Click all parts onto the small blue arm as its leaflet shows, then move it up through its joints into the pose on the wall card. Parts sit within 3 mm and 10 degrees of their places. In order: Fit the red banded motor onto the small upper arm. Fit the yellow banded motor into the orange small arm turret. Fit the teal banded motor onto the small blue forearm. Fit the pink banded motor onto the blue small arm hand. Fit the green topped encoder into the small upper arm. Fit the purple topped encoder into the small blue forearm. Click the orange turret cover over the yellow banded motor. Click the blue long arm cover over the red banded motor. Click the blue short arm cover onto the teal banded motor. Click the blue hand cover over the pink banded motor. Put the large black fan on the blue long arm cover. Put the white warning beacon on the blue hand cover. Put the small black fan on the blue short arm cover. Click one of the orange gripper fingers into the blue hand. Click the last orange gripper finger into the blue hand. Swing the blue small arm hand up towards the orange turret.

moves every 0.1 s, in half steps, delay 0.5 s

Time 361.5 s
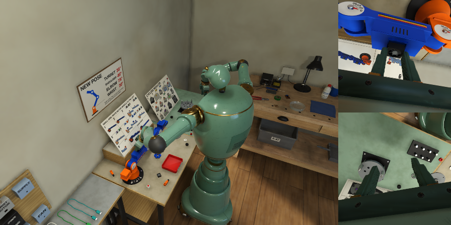C537 R577771667499600500512500401065e645693662 L441784530459589521454500411029e482701458

L498514500
L498510500
hold
hold
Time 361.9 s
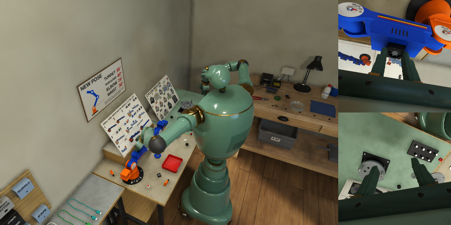C537 R577771667499600500512500401065e645693662 L441785530458588521454500411029e482701458

L502504498492500487500
L504498498490500479500
L502496498492500485500
L502496500497500494500
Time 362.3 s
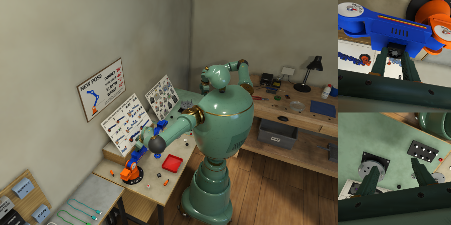C537 R577771667499600500512500401065e645693662 L441785530459589521454500411029e482701458

hold
L500500500
L498504500
L498506500
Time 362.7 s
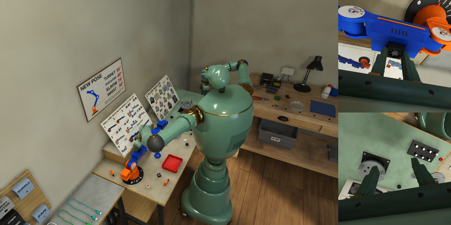C537 R576771667499600500512500401065e645693662 L441784530468593517454500411029e480700460

L498506498
L500510498
L498514500
L498516500
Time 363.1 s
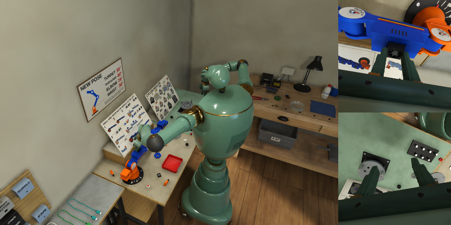C537 R576771667499600500512500401065e645693662 L441784530468593516454500411029e480700460

L498514500
hold
L498512500
L498508500
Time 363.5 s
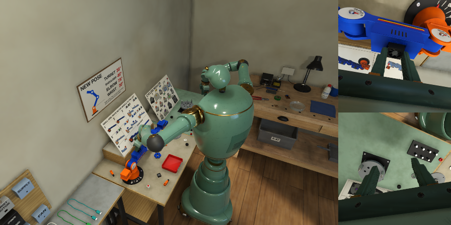C537 R577771667499600500512500401065e645693662 L441785530468593516455500411029e479700460

hold
hold
L498508500500502500517
hold
L498506500500500500500
